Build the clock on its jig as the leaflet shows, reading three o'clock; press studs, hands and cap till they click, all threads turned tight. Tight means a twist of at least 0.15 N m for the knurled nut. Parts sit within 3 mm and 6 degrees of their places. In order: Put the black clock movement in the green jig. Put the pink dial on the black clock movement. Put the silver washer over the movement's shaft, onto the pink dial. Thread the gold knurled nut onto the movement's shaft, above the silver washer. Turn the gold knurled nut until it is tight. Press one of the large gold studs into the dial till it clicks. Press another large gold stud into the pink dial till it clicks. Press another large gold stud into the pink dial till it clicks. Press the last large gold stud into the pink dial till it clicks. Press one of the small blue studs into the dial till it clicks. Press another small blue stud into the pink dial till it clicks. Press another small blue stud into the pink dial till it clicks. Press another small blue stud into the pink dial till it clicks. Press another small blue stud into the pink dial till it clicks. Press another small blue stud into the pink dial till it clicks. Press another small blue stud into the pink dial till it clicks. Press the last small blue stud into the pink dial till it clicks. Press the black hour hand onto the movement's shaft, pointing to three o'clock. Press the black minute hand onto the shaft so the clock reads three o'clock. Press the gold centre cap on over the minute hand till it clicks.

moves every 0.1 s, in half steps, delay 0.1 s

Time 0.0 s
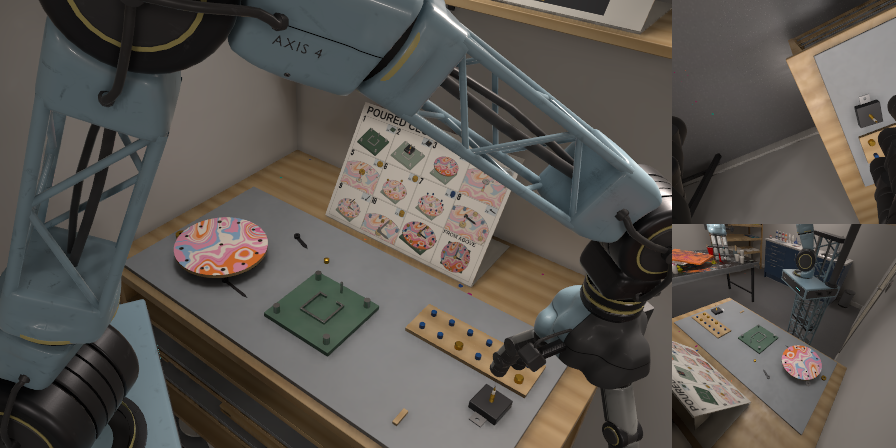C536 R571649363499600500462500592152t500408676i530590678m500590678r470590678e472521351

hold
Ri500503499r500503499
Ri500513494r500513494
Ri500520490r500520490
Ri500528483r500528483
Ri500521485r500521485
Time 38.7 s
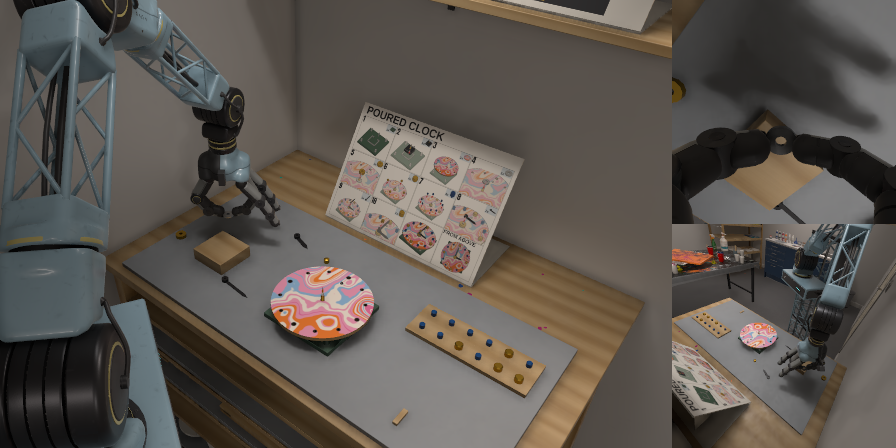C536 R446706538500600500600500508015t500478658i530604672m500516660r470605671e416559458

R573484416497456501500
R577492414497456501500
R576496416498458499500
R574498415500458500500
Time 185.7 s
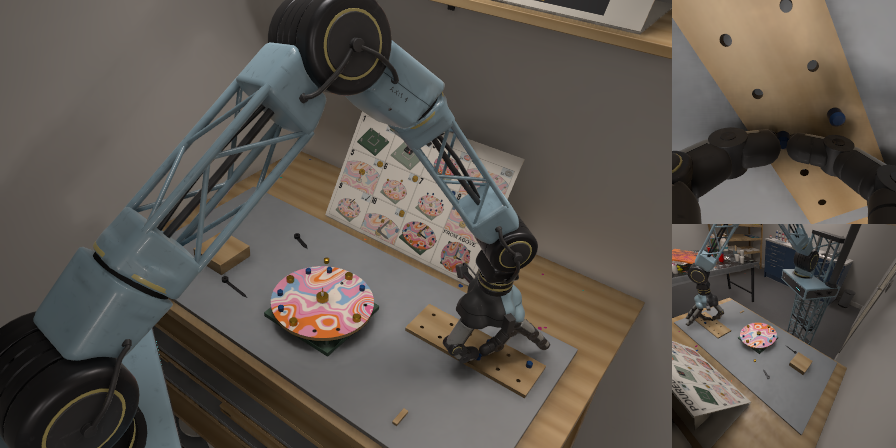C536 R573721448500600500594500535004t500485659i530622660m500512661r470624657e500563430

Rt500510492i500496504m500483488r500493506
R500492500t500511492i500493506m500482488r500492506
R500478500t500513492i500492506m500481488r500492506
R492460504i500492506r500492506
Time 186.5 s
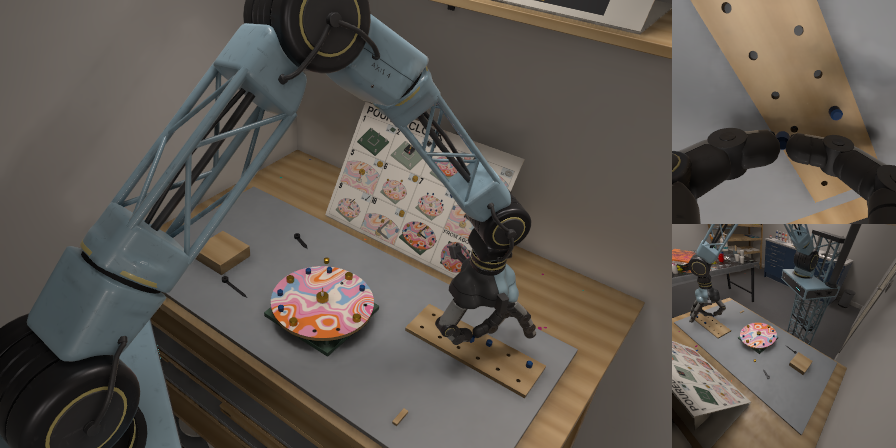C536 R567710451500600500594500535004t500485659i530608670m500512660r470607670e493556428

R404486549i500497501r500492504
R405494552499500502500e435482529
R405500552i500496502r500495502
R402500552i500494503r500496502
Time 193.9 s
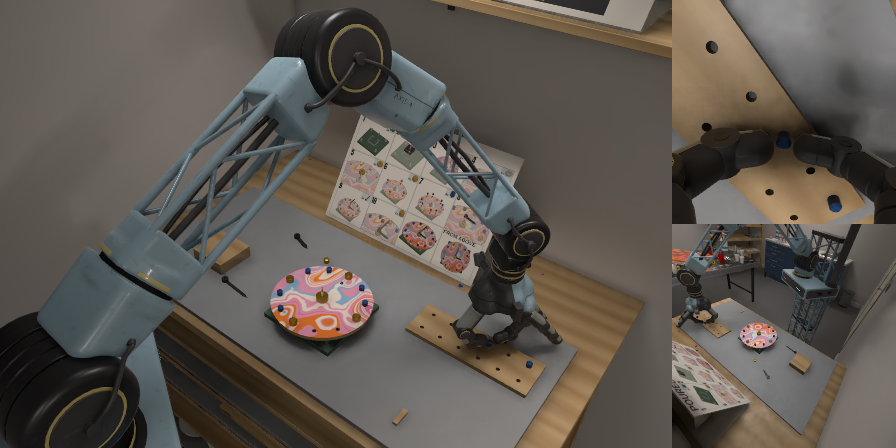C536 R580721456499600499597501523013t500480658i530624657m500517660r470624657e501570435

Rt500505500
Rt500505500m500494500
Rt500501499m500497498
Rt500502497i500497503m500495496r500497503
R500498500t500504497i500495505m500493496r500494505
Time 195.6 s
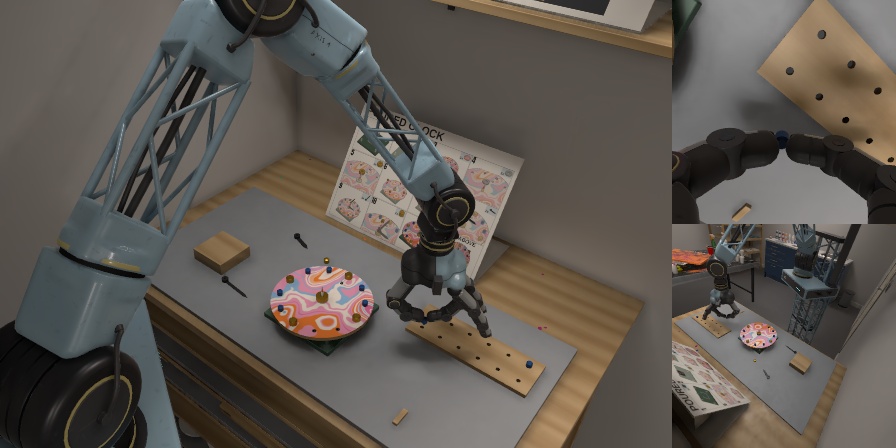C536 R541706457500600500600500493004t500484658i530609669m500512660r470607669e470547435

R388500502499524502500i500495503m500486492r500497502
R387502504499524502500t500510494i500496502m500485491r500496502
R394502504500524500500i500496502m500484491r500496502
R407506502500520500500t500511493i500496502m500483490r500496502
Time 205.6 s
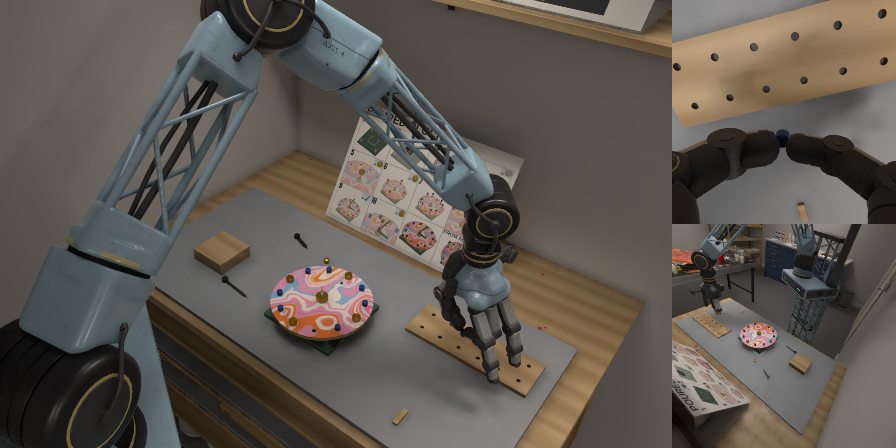C536 R561705448500600500556500417004t500484658i530595676m500512660r470602673e478558442

R393500515499502502500e429468505
R392500517499502502500r500496502
R392500517r500496502
R393500515499502502500
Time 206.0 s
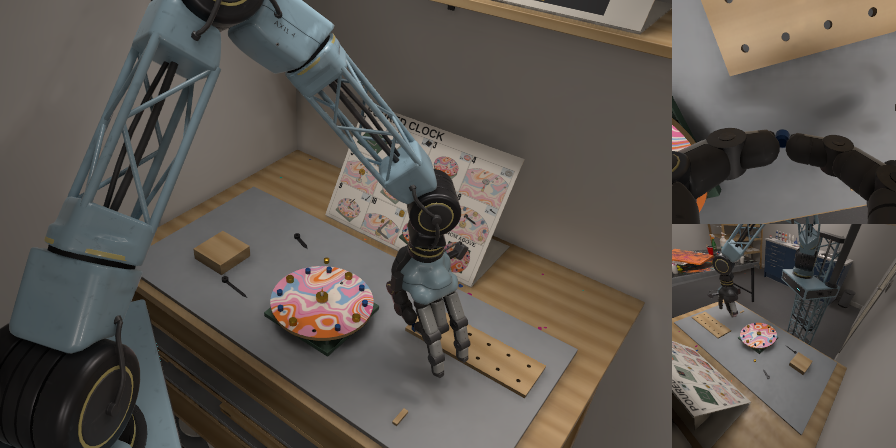C536 R539704451500600500554500416004t500484658i530595676m500512660r470598675e463550442

R393500515
R393502515499504502500
R392500517
R393500515e431478492
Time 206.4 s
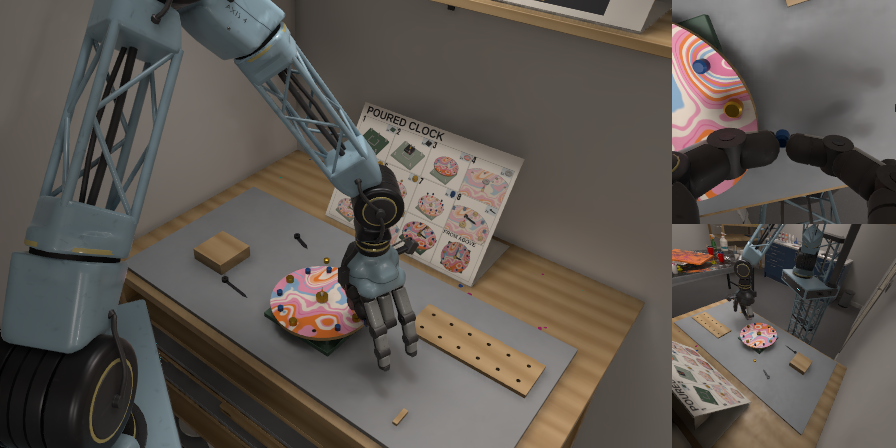C536 R516705454500600499552499415004t500484658i530595676m500512660r470596676e450544441

R399506514500502500500e438484495
R410514512e452492497
R441524509e477502506
R469530503e500512514
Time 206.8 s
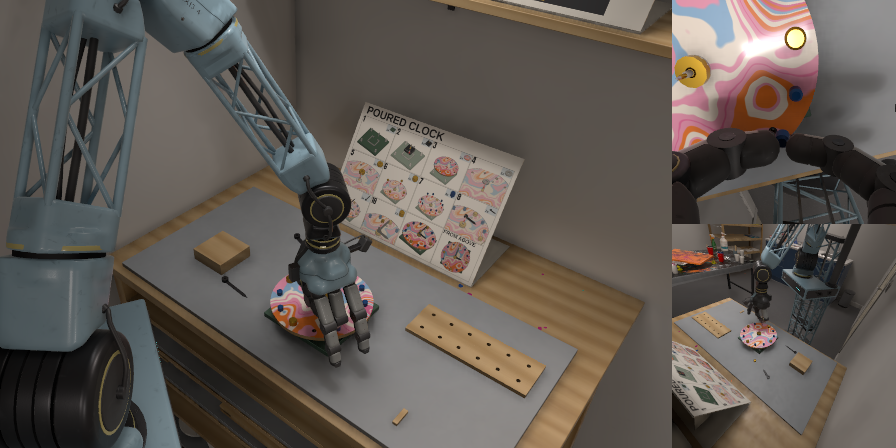C536 R497706457500600499551499414004t500484658i530595676m500512660r470596676e437540439

R492522502e509510511
Re508504503
hold
hold
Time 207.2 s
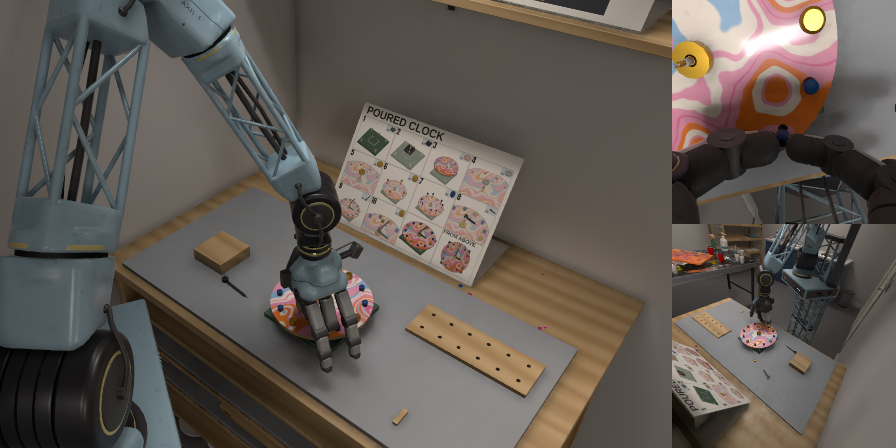C536 R495710457500600499551499414004t500484658i530595676m500512660r470596676e437542441

R500502500
hold
hold
R500502500
R498506499
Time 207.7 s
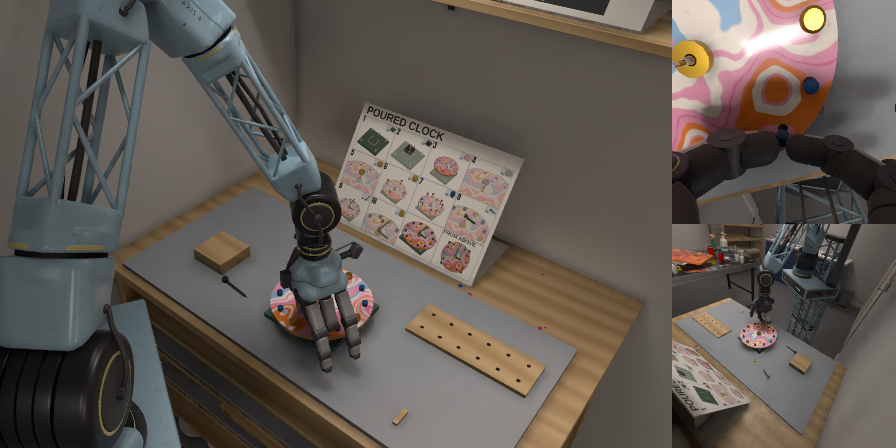C536 R495710457500600499551499414004t500484658i530595676m500512660r470596676e437542441

R498510499
R500512500
hold
R500504500
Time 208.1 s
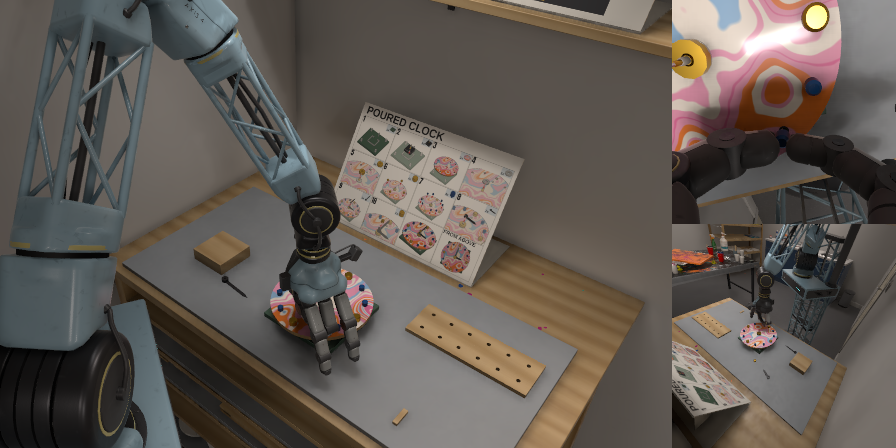C536 R494712457500600499551499414004t500484658i530595676m500512660r470596676e438543442

hold
hold
hold
R500506500
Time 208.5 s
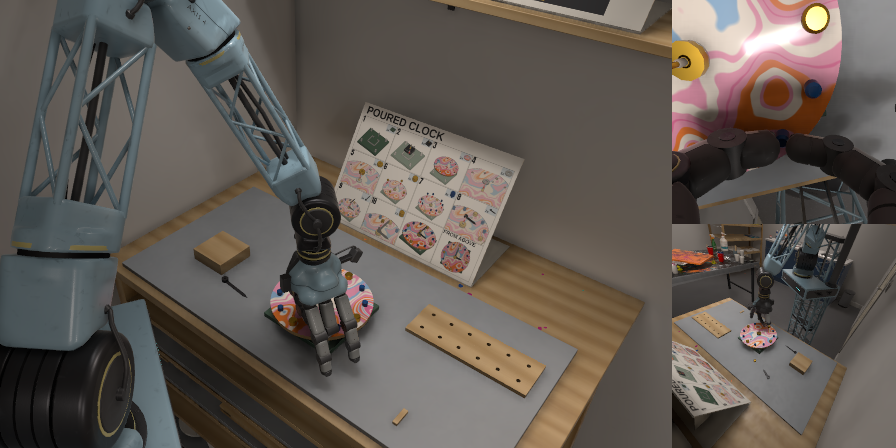C536 R494712457500600499551499414004t500485658i530595676m500512660r470596676e439543442

R500512500
R500516500
R500520500
R500520500
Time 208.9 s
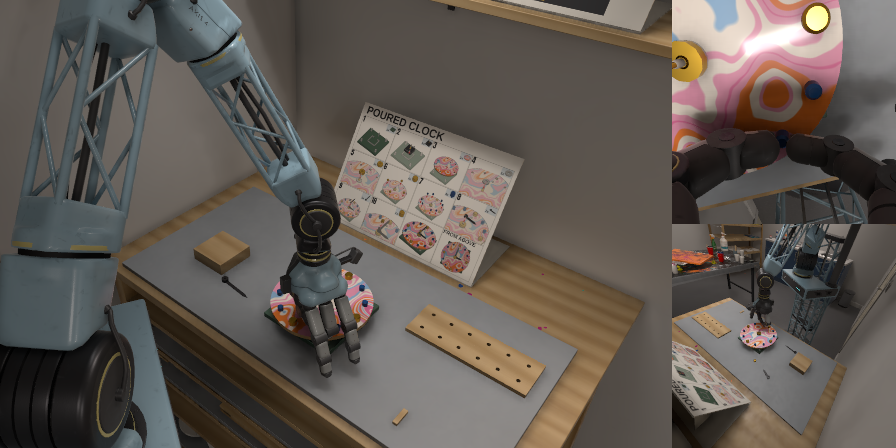C536 R495713457500600499551499414004t500484658i530595676m500512660r470596676e440543443

R500514500
R500504500
R500494500500502500500
R500494500
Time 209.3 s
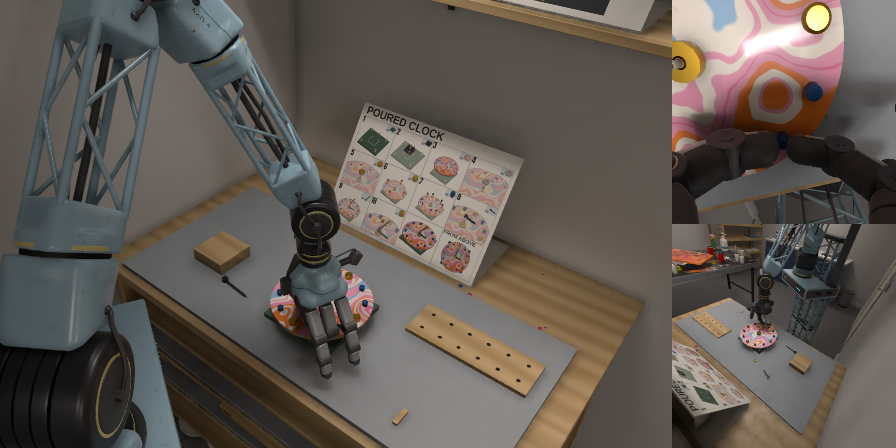C536 R495714457500600499551500414004t500484657i530595676m500512659r470596676e440544443

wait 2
Rt500509495m500485492r500499500
Rt500503498m500495497
Rt500499500m500500499r500501500
Rm500501500r500501500
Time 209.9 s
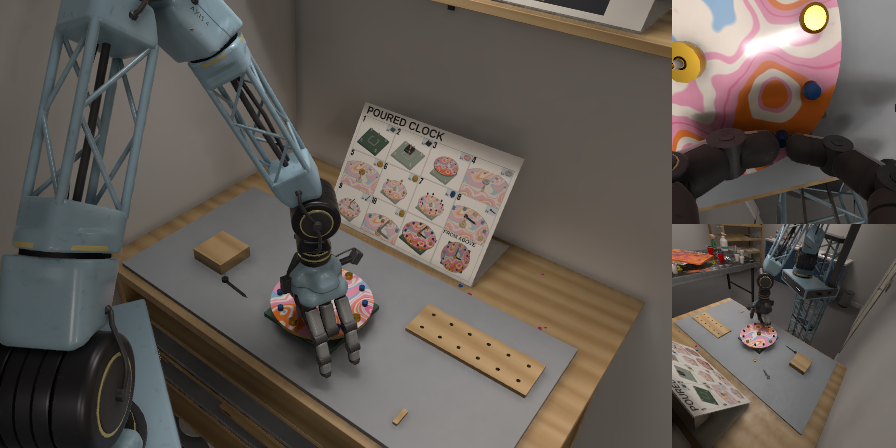C536 R495713457500600499550500414005t500484658i530595676m500512660r470596676e440543442

Rt500498500m500501500
Rm500502500
Rt500496500m500503500
Rt500494500i500514493m500507500r500514492
Rt500496500i500517491r500517490
Ri500517490r500516490
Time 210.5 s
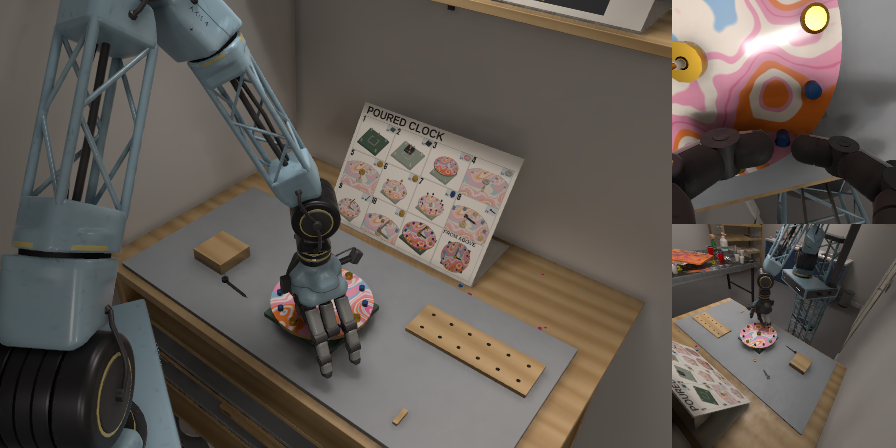C536 R495713457500600499550500414014t500479658i530602673m500517660r470603673e439543442

Ri500516489r500516489
Ri500513490r500512490
R500496500i500509493r500509493
R500484500i500505496
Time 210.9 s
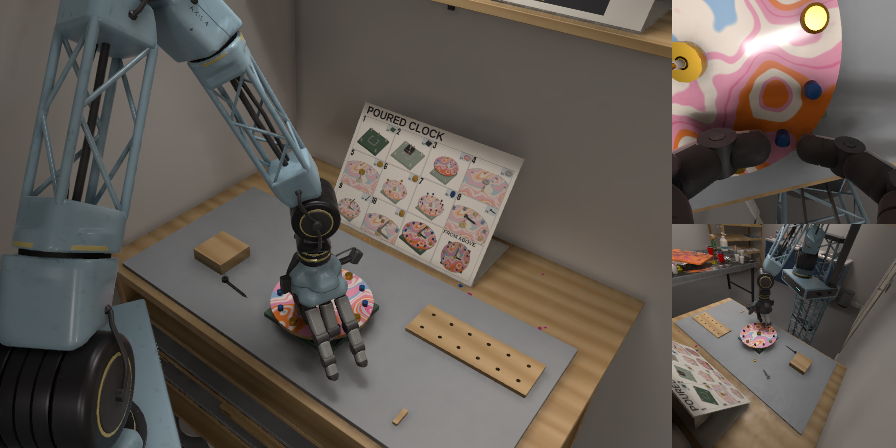C536 R495713457500600499550500414018t500478658i530621660m500519660r470621660e439543442

R499468504500498500500r500502498
R495458526500490500500
R493458553500480500500r500501499
R488470583499470502500r500503497e463508512
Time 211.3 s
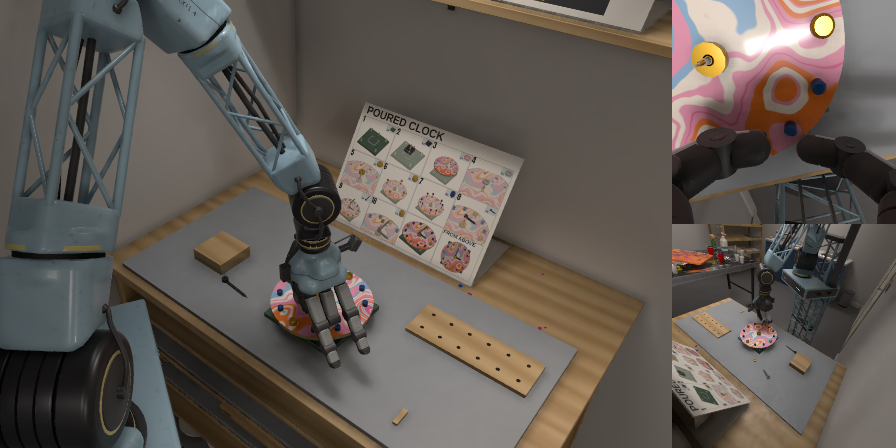C536 R494706460500600500554500416018t500478658i530624658m500520660r470621660e436540440

R487486602499464502500r500503497e469522528
R485496613500460500500r500504496
R485500615500458500500
R484500614502458501500
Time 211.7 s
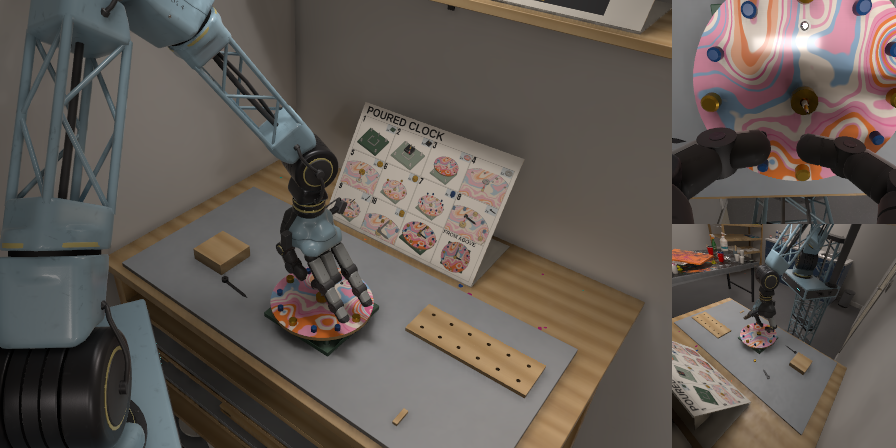C536 R491704484500600498577499436018t500478658i530624658m500520660r470621660e429545446

R485500615502460501500
R485498615503460499500
R484500614503458499500e494538537
R485500613502460501500
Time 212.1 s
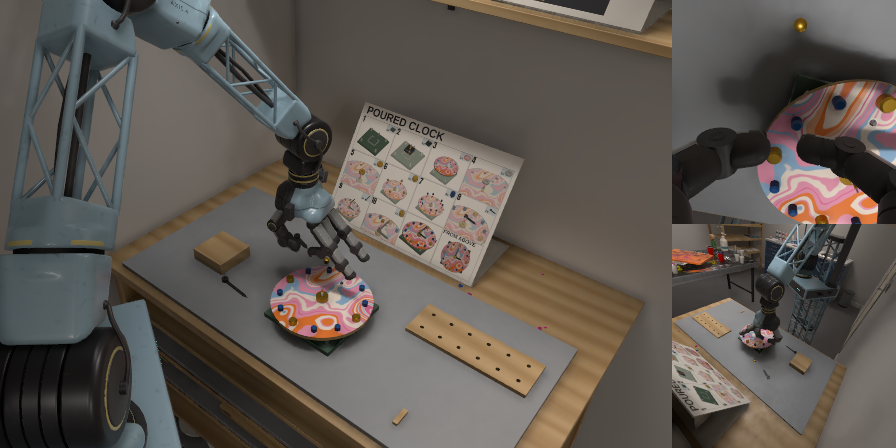C536 R488703505500600499591500458018t500478658i530624658m500520660r470621660e428551451

R485504613502460501500
R486510611502460501500
R485522608503460499500
R487542595503466499500
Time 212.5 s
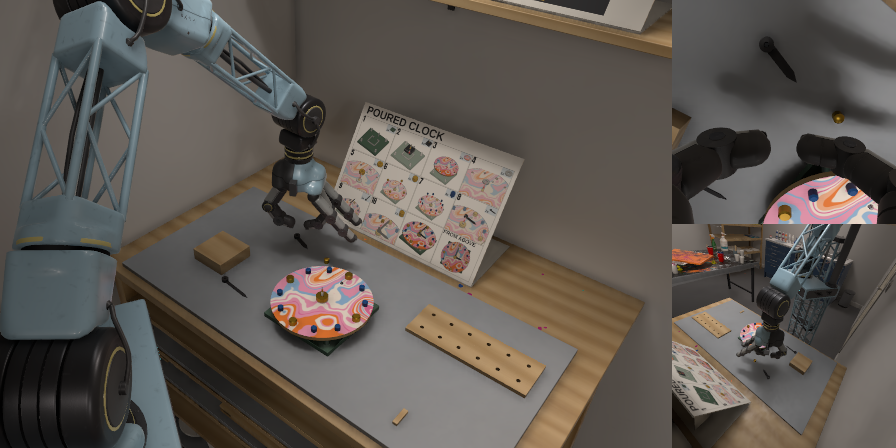C536 R485705529499600498599500486018t500478658i530624658m500520660r470621660e429560460

R490558575502474501500
R497556544502484501500
R499544519
R501522503
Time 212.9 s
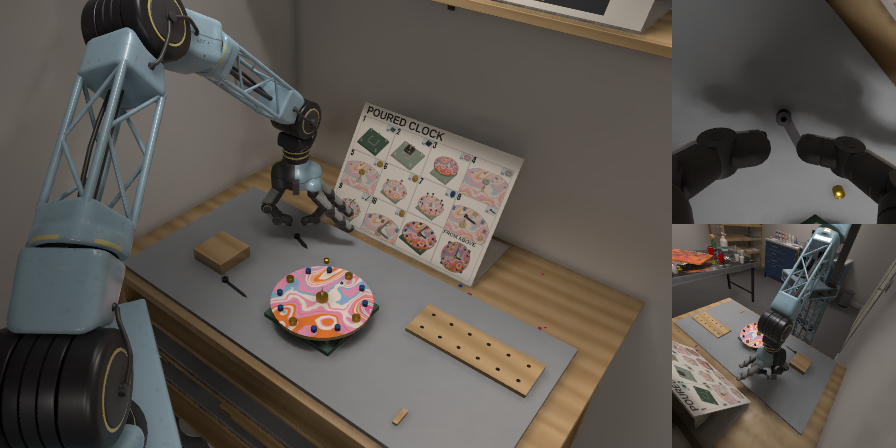C536 R483716542499600498600501503018t500478658i530624658m500520660r470621660e432574468

hold
R501500498503500499500
hold
hold
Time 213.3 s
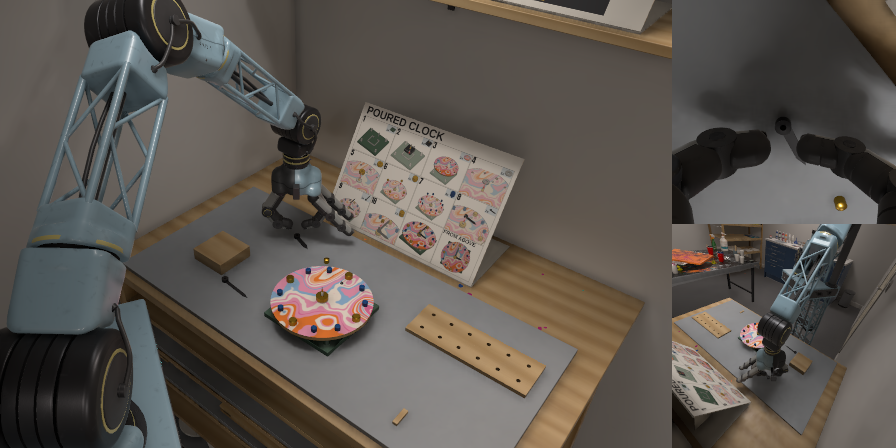C536 R483718542500600499600500503018t500478658i530624658m500520660r470621660e433575469

R500514500500502500500
R500526500500506500500e495520511
R500530500
R500524500
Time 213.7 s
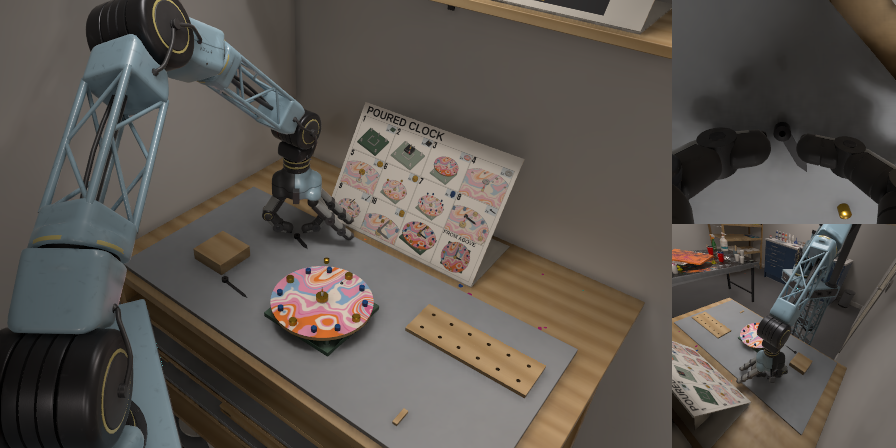C536 R483721543500600499600500501018t500478658i530624658m500520660r470621660e433577470

R501512498
hold
hold
R498500499t500502500m500498500r500503497
Rt500505500m500495500
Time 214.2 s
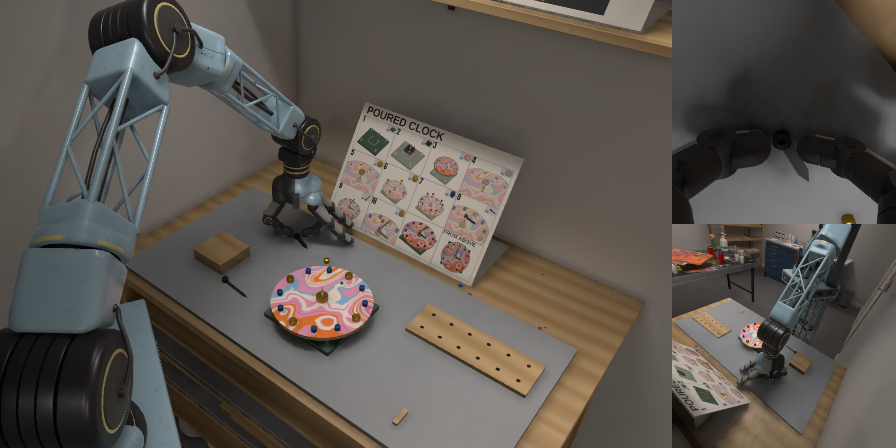C536 R483723542500600499600500501018t500478658i530624658m500520660r470621660e433579471

R500500500t500505500m500495500
Rt500504500m500495500r500504496
Rt500504500m500495500
Rm500495500
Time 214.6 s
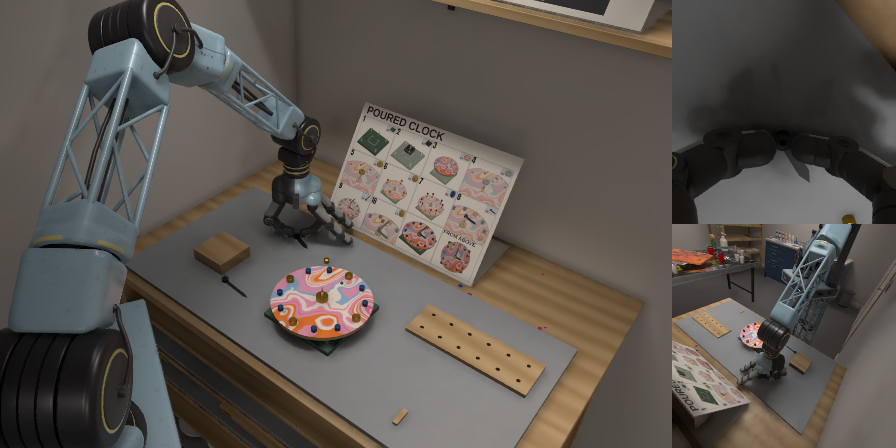C536 R483724542500600499600500501009t500482658i530624658m500515660r470620661e433579471

Rt500499499m500499499
Rt500501498i500499500m500495497r500503497
Rt500504497i500496504m500492495r500499500
Rt500506497i500492507m500491495r500495504
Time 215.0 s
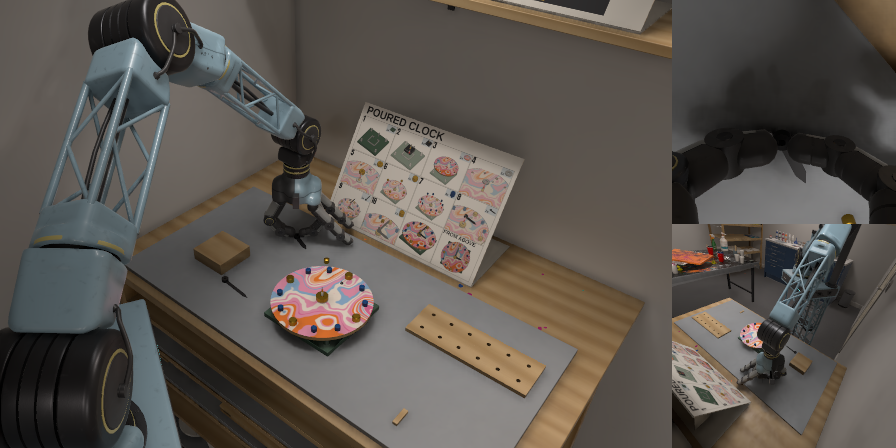C536 R483724542500600499600500501007t500482658i530623659m500513660r470620661e433579471

R500498500i500492506r500494504
R500488500t500507496i500492506m500490495r500495503
R499474497i500493505r500496503
R502452489i500492505r500499501
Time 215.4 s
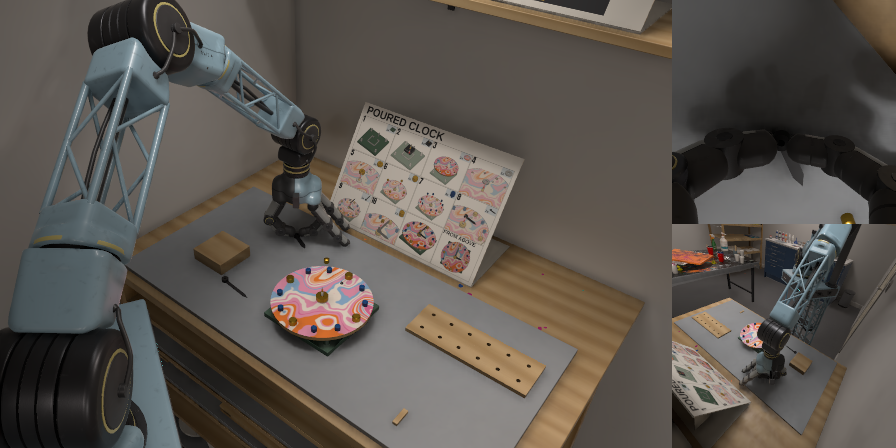C536 R483723543500600499600500501006t500483658i530613666m500512660r470610669e432579471

R506434477500496500500
R511426455500492500500i500495503r500501499
R516430433499490502500i500495503
R522444414499488502500
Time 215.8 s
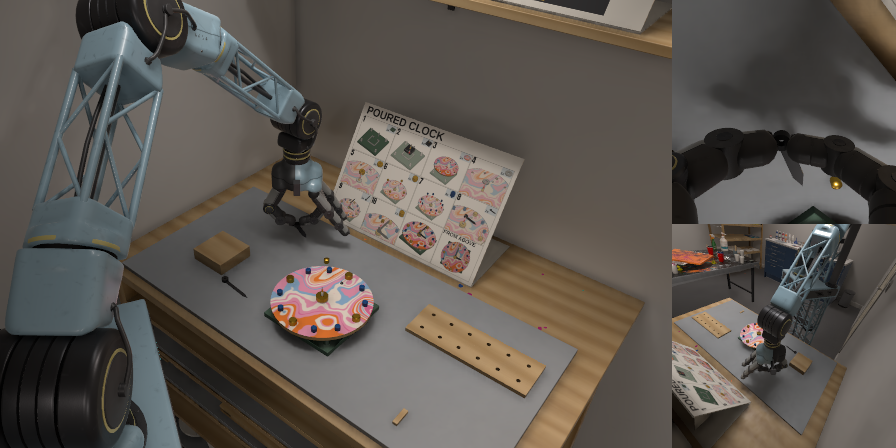C536 R484711538500600500600500503006t500483658i530605671m500512660r470608670e432569465

R526460404500486500500i500496502r500497502e510434449
R525476399498484499500r500495503
R523484397497484501500
R526492397497484501500i500498501r500498501
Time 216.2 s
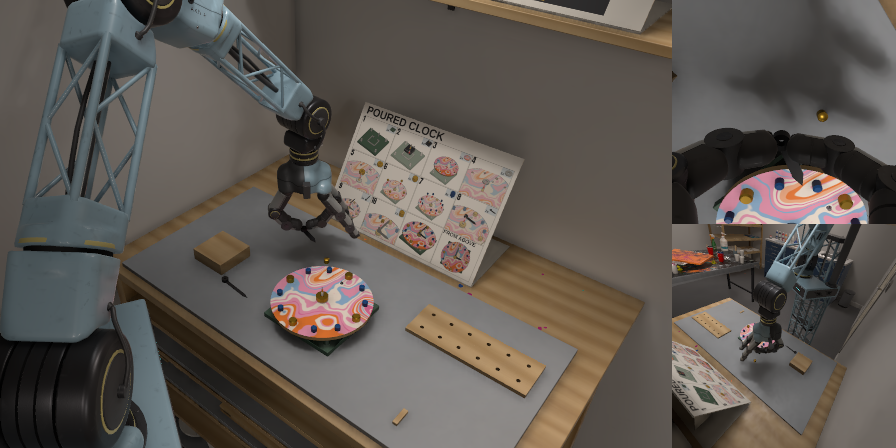C536 R489702519500600500599500513006t500483658i530600674m500512660r470606671e434554454

R527496395497484501500i500498501r500498501
R525500394498484499500
R526500397500484500500
R525502401499484502500i500499500r500498501
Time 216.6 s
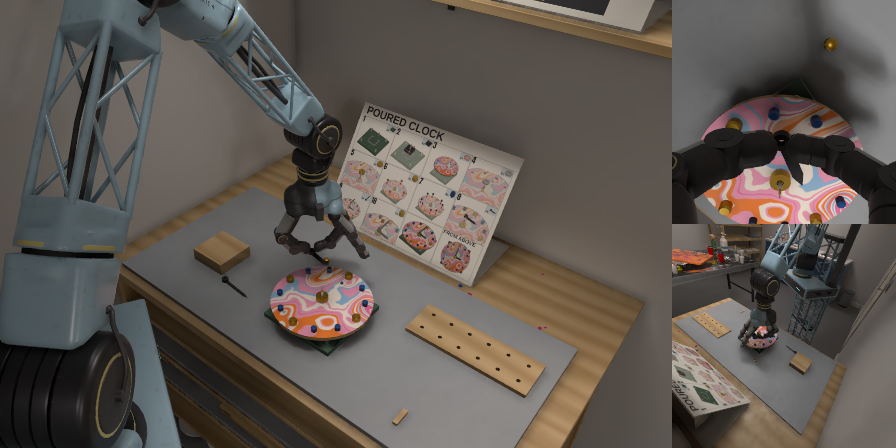C536 R494701498500600500597500525006t500483658i530599675m500512660r470603673e440544444

R522506414497486501500e524480468
R513514441498492499500i500498500r500498501e514494486
R507520468498496499500i500497501r500498501
R503516488
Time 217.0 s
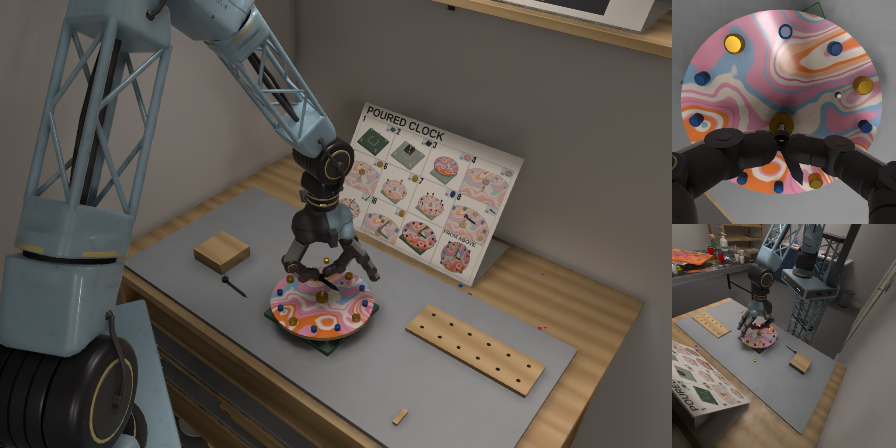C536 R498702480500600500594500534006t500483658i530597675m500512660r470601674e446540436

hold
hold
hold
hold
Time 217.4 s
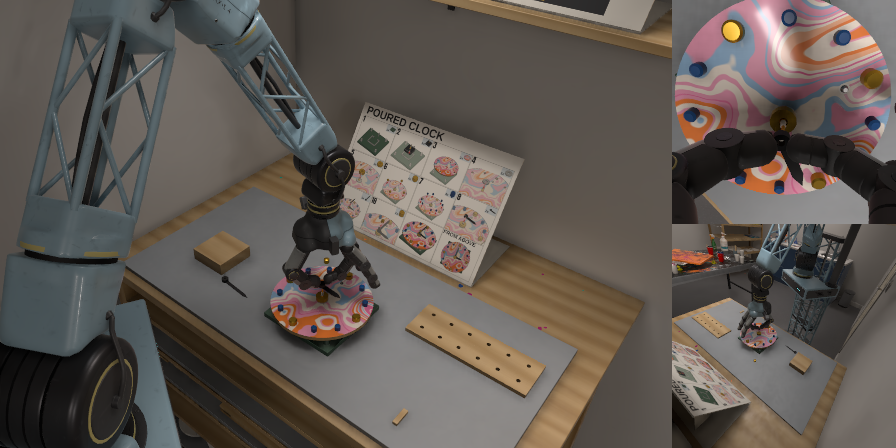C536 R498704479500600499594500535006t500483658i530595676m500512660r470600675e447540437

R500500500500496500500
R500502500500492500500
R503504499500490500500
R503504499500490500500
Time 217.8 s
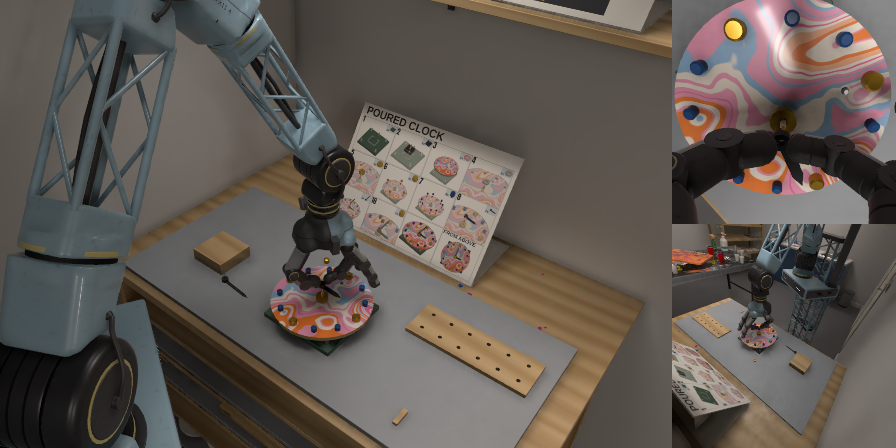C536 R498705479500600499592501538006t500483658i530595676m500512660r470600675e447540437

R500502500500492500500
R500502500500492500500
R500506500500494500500
R501512498500496500500
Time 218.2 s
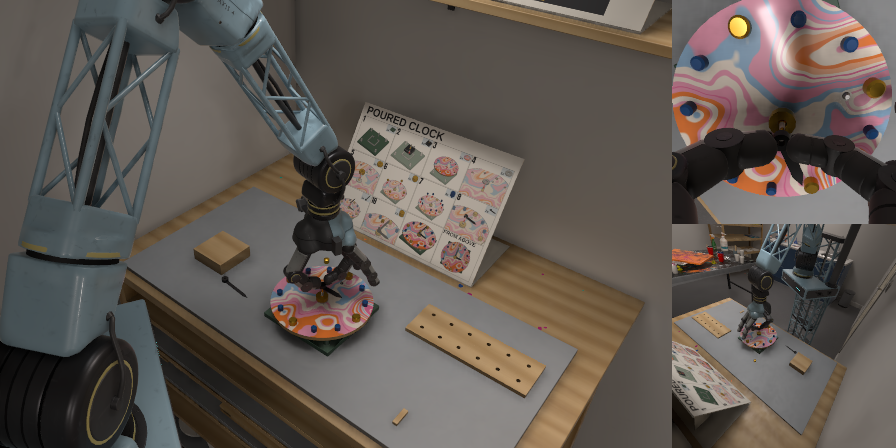C536 R499705479500600499590501544006t500483658i530595676m500512660r470600675e449541437

R501516498
R500518500500498500500
R500516500
R500512500
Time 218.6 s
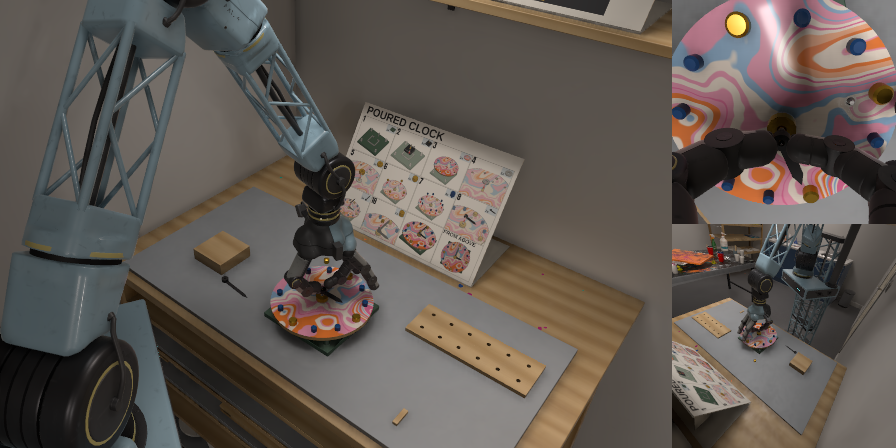C536 R499709479500600499589501546006t500483658i530595676m500512660r470600675e450542439

hold
R501502498
hold
hold
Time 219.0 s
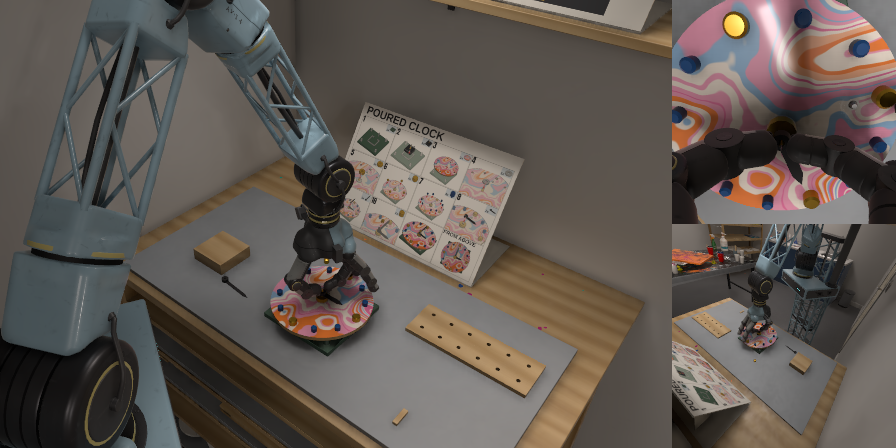C536 R499710479500600499589501546006t500483658i530595676m500512660r470600675e451543439

R501504498t500510494i500502499m500486492
R501508498t500513493i500501499m500482490
R500512500t500513492r500499500
R500514500i500499501m500481489
R500520500r500498500
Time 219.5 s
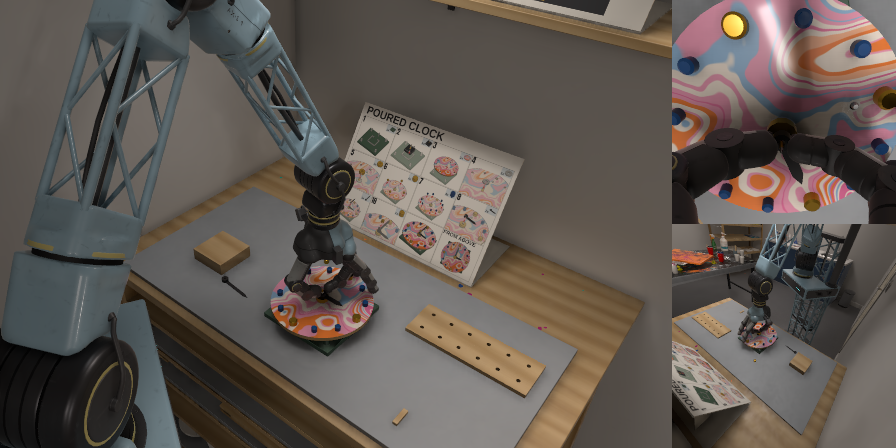C536 R499711479500600499589501545006t500483658i530596675m500513660r470599675e451544440

R500524500r500497501
hold
hold
R500508500
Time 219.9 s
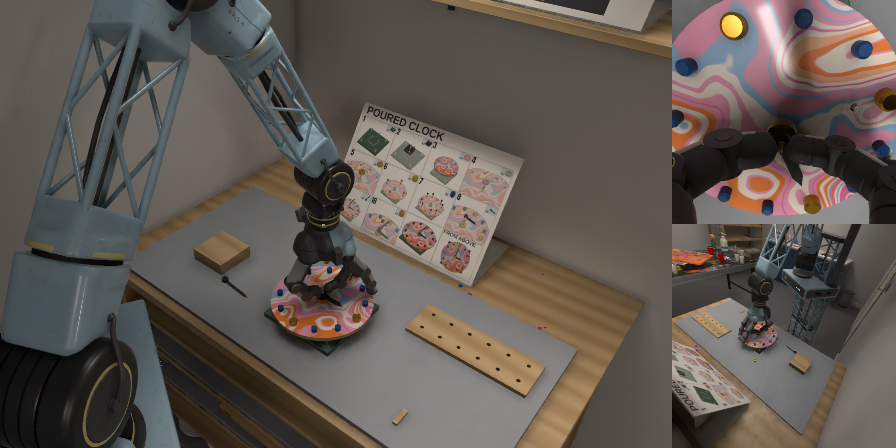C536 R499711479500600499589500545007t500482657i530596676m500513659r470596676e452544440

R500498500
R500496500
hold
hold
hold
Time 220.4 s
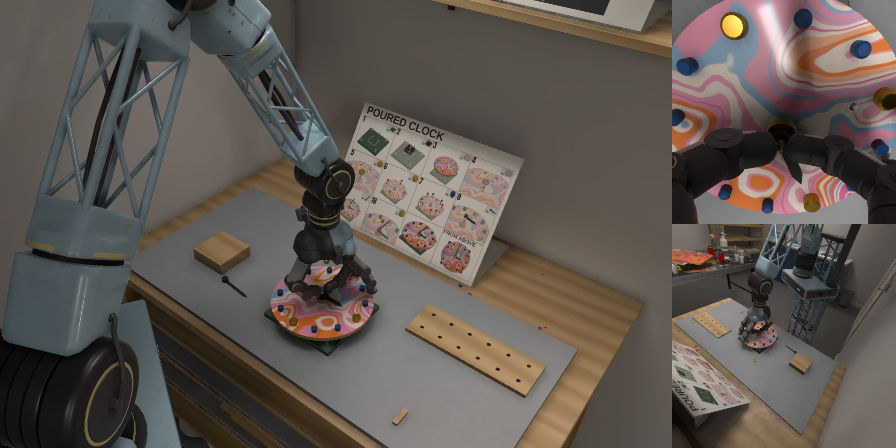C536 R499711479500600499589501545006t500483658i530596676m500512660r470596676e451544440

Rt500507496m500490494
Rt500500499i500501500m500499500
Rt500499500i500501500m500501500
Rt500499500i500499500
Rt500498500i500499500m500502500
Rt500497500i500506497m500504500r500507497
Rt500495500i500513493m500507500r500512494
Rt500497500i500517490r500517490
Ri500516490r500516490
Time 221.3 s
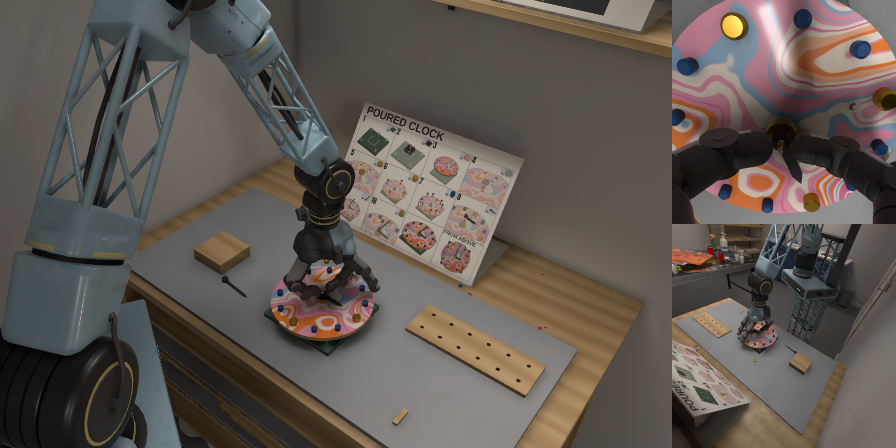C536 R499711479500600499589501545015t500479658i530605672m500517660r470605672e451544440

Ri500515489r500515489
R498492499i500510492r500510492
R496478499i500507494r500505495
R481468507500502500500r500505496
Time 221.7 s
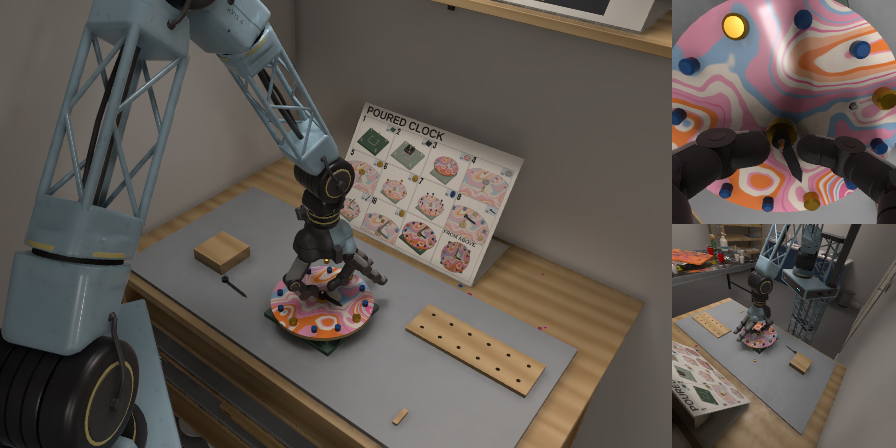C536 R498709479500600499589501546019t500478658i530623659m500520661r470620662e450542439

R456468519500506500500t500501500
R431478531500508500500
R413490540500508500500r500504496
R406498543500508500500e433502513
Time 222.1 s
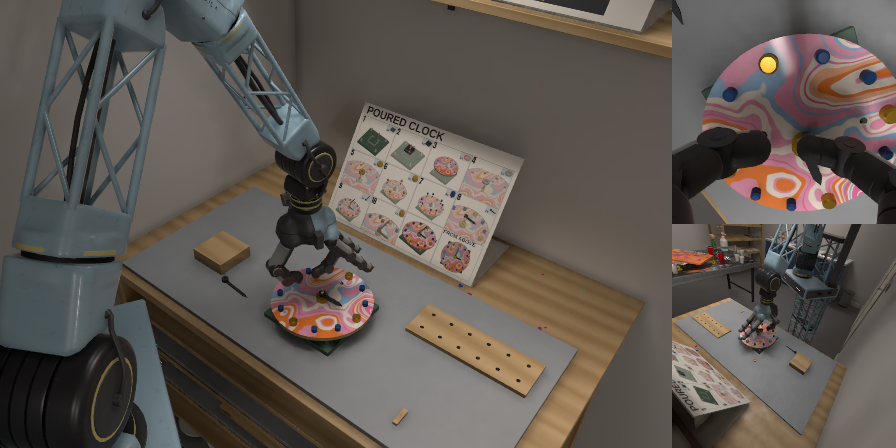C536 R488704484500600499591500542018t500478658i530625657m500520661r470622659e444540437

R403500543500510500500r500503497e431504514
R402502542499510502500r500505496e433506513
R402502542501510503500e436506513
R403508544502510501500r500503497e439510515
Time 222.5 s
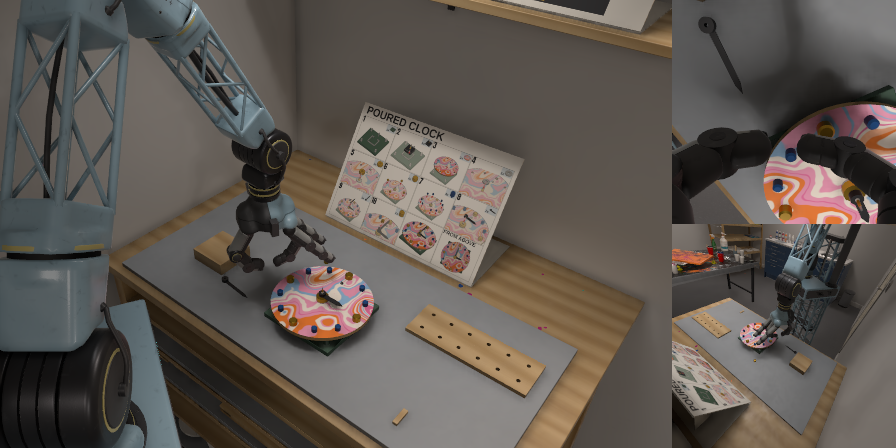C536 R468704492500600499594501535018t500478658i530625657m500520661r470624658e430540440

R404518542500510500500e443518517
R415534537500508500500e452528525
R431550531500506500500
R455554520502504501500
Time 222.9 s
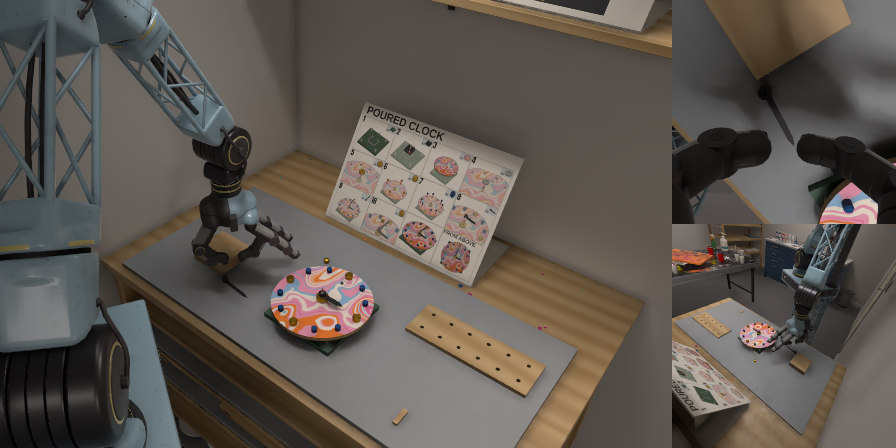C536 R450709501500600499596500529018t500478658i530625657m500520661r470625657e417544444

R476546510
R493528503
hold
hold
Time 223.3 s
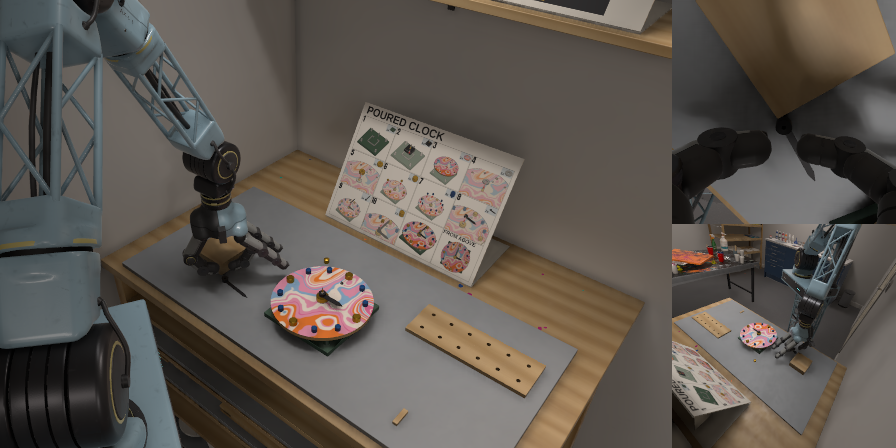C536 R445718503500600499596501528018t500478658i530625657m500520661r470625656e415550450

R500498500
R500500500
R500508500500502500500
R503522499500504500500
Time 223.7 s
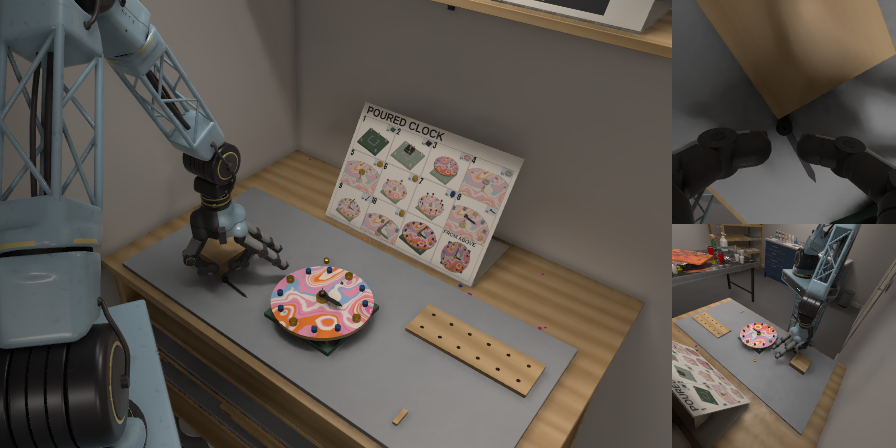C536 R445718503500600499596501528018t500478658i530625657m500520661r470625656e415550450

R503530499500504500500
R503528499
R501518498
hold
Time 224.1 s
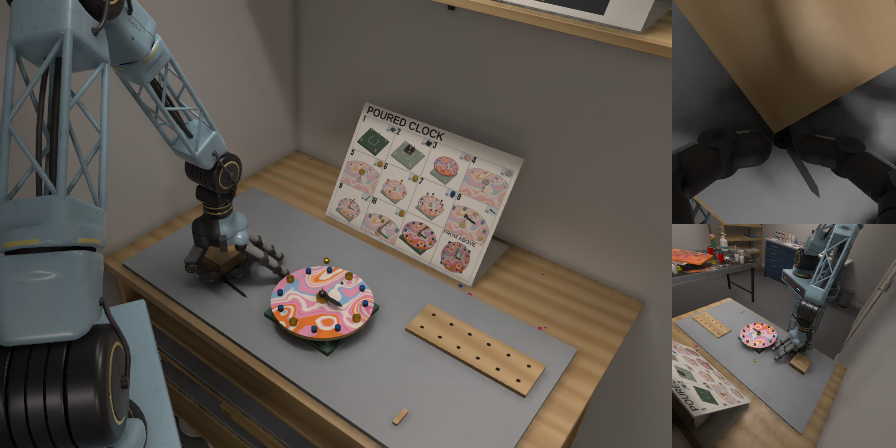C536 R446723503500600499597501526018t500478658i530625657m500520661r470625656e416553453

hold
hold
Rt500503500m500496500
Rt500505500m500494500
hold
